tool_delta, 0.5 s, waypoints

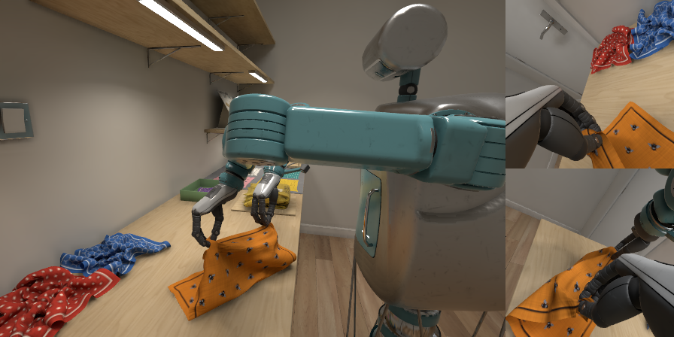R 45 308 679, 6 99 -12, -68 -4 -73, 0, tips 16 44 122, 21 58 125, 4 57 124. L -101 308 561, 7 99 -11, 81 2 59, 0, tips 16 -41 123, 21 -55 124, 4 -57 124. Base. Camera 1220, 0 22 98, 100 -1 0

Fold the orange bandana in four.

R459493530501492500500t501505498i500494498m500499499 L541499530500508500500t501493497i500505498m500502499 B500500500
